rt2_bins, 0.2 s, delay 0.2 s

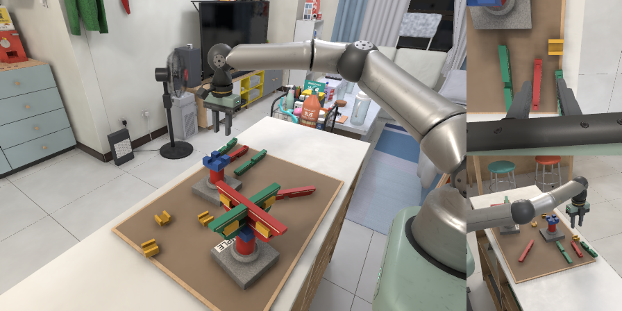R 666 -77 908, -1 1 -100, 100 5 -1, 34. Camera 207 535 1283, 48 -70 -53, -82 -57 1

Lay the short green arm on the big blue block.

0 137 113 106 129 128 130 177
